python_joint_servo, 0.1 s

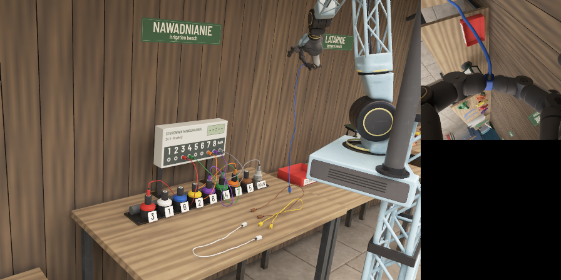R joints -27 10 -77 115 3 22 -24, 511 -496 722, 33 -56 -76, 81 -24 53, 7, tips 0 -18 158, 30 95 176, 0 12 159, -30 94 176. Torso joints 776. Camera -219 1374 868, 53 -80 -28, -82 -57 8
arm.servo_j([-0.467, 0.174, -1.337, 2.016, 0.045, 0.386, -0.417])
arm.gripper.move(0.007)
arm.move_thumb(0.000, -0.018, 0.158)
arm.move_index(0.030, 0.095, 0.176)
arm.move_middle(0.000, 0.012, 0.159)
arm.move_ring(-0.030, 0.094, 0.176)
torso.move(0.776)

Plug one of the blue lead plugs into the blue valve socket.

arm.servo_j([-0.635, 0.185, -1.483, 2.038, 0.030, 0.383, -0.347])
arm.gripper.move(0.000)
arm.move_thumb(0.000, -0.001, 0.147)
arm.move_middle(0.000, -0.014, 0.142)
